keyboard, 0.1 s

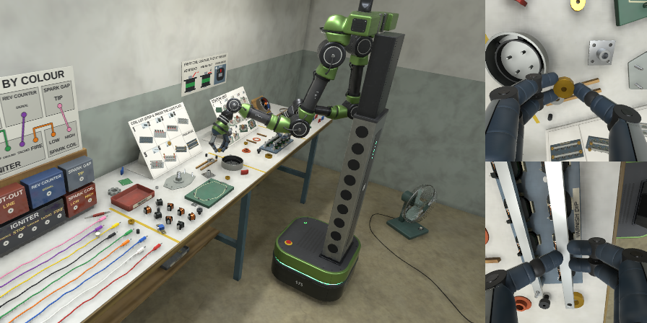R 315 848 2068, -3 100 6, 86 5 -50, 5, tips 0 -12 129, 12 10 130, -12 10 131. L -53 791 1712, 0 100 0, -81 0 -59, 16, tips 0 17 144, 12 -18 146, -12 -16 146. Base. Camera 914, 4 45 89, 100 -9 0

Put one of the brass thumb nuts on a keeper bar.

R> f2 x5 L> x15
